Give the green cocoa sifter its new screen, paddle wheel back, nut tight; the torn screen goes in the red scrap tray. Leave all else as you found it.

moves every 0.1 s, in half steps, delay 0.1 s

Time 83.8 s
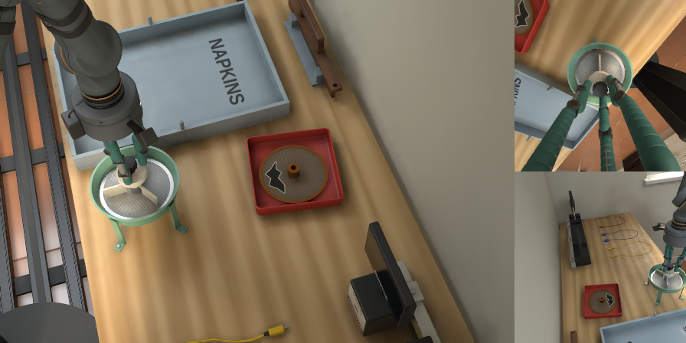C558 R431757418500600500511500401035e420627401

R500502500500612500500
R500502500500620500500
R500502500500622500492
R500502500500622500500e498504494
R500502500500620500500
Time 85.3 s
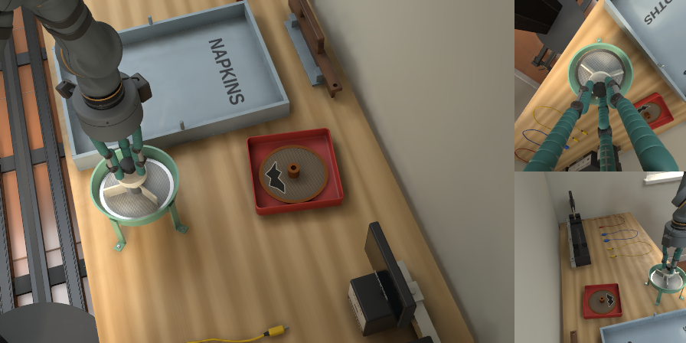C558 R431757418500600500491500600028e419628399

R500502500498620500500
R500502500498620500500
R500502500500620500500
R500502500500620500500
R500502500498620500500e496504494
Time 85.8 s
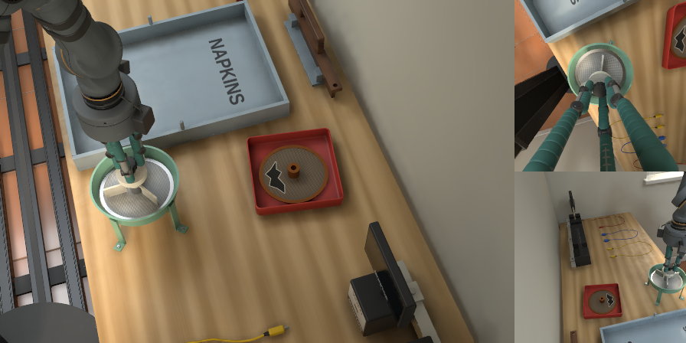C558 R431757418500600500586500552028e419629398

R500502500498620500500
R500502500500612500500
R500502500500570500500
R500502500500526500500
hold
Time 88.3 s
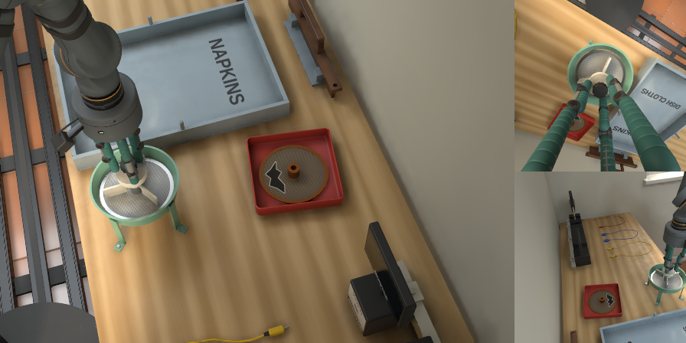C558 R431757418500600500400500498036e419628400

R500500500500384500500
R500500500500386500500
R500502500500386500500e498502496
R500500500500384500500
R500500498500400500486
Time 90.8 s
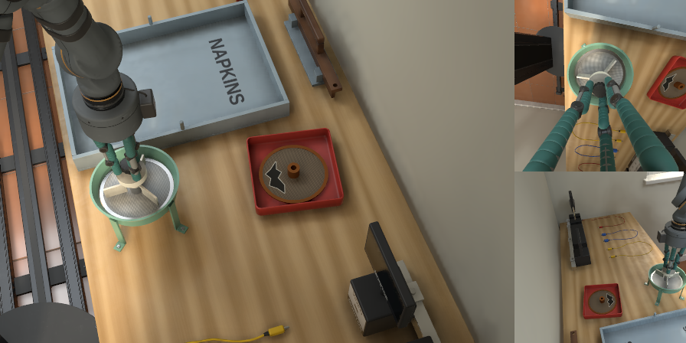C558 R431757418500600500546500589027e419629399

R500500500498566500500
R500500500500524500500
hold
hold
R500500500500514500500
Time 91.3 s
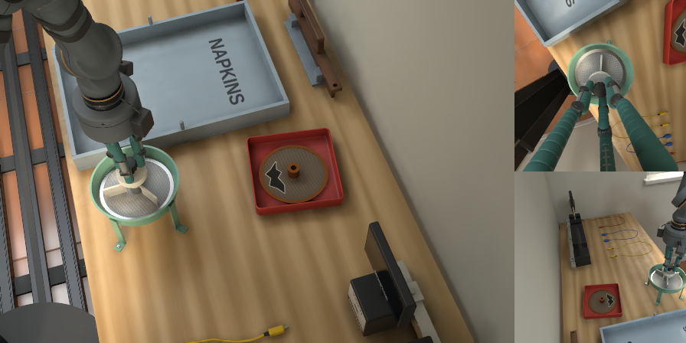C558 R431757418500600500583500556027e419629399

R500500500500536500500
R500500500498568500500e496504494
R500500500498588500500
R500500500500562500500
R500500500500524500500
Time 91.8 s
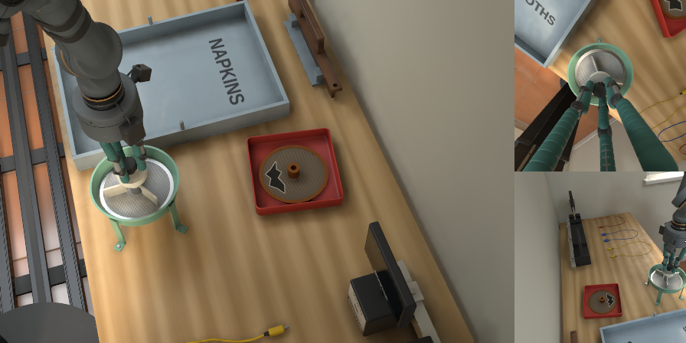C558 R431757418500600500599500514027e418629398

hold
hold
R500500500500516500500
R500500500500530500500
R500500500500530500500
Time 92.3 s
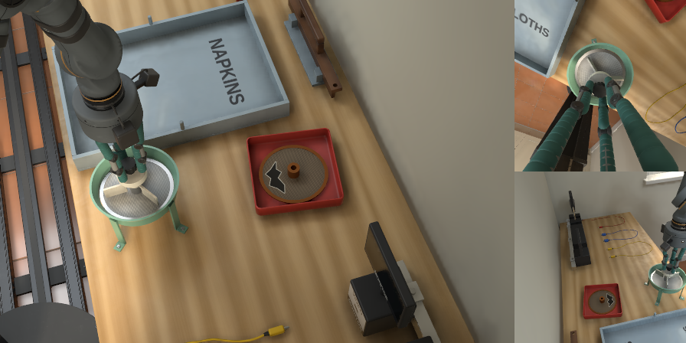C558 R431757418500600500600500501027e418629398

R500500500500522500500
hold
hold
R500498500500508500514
hold
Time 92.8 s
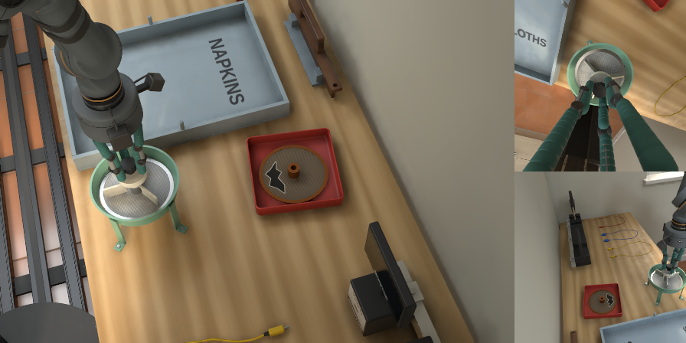C558 R431757418500600500599500488027e418629398

R500496500
R500490500500502500540
R500474500500500500540
R500456500500500500540
R500432500500500500540
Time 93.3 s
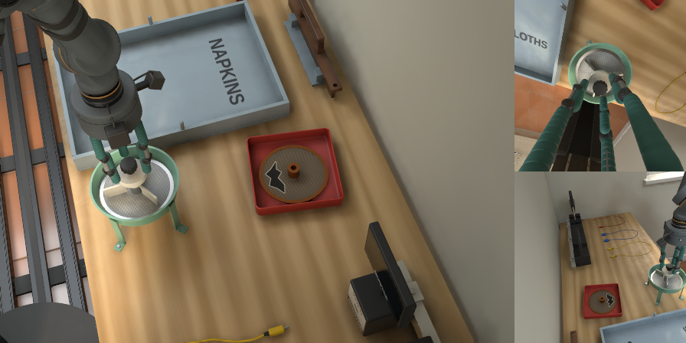C558 R431754418500600500599500485052e417627396

R500418500498500502540
R500424500498500502540
R500444500500500500540
R500472500500500500540
hold
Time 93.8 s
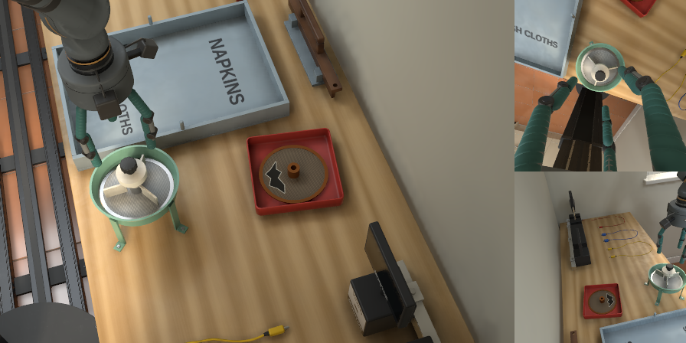C558 R431736418500600501599500484096e410617385

hold
hold
hold
hold
hold
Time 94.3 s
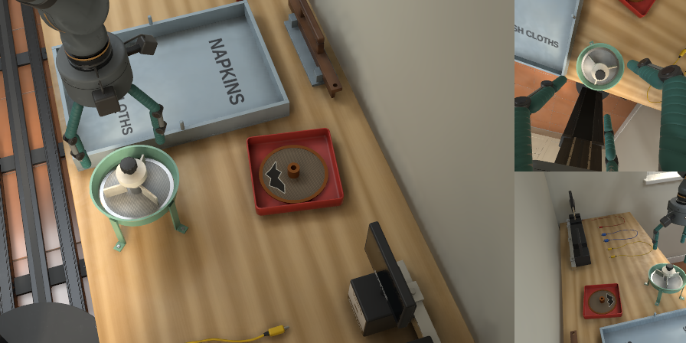C558 R431735418500600500599500484127e410617385

hold
hold
hold
hold
hold
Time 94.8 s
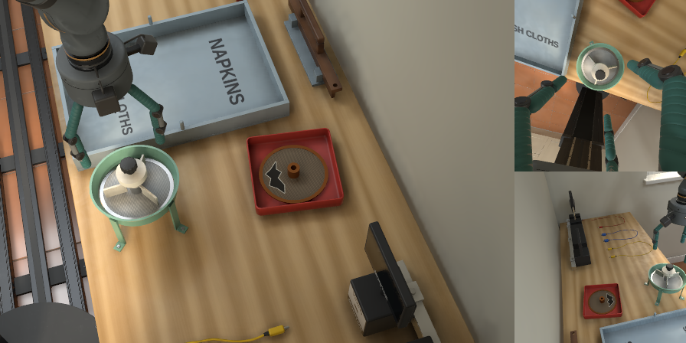C558 R431735418500600500599500484127e410617385

hold
hold
hold
hold
hold
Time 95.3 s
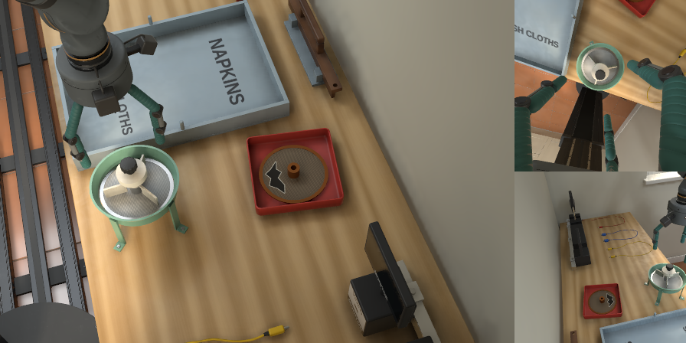C558 R431735418500600500599500484127e410617385

done
